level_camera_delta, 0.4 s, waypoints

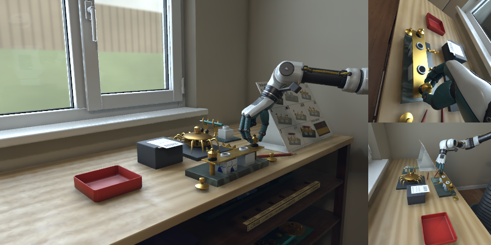R 230 225 940, 0 100 1, -97 0 -23, 18, tips 15 31 124, 24 65 125, 6 63 125, -10 41 57, -21 41 52. Base. Camera 317, 0 18 98, 100 2 0

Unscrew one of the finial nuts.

R499500500500419500502t500498500i500502500m500502500r500500500l500500501 B500500500
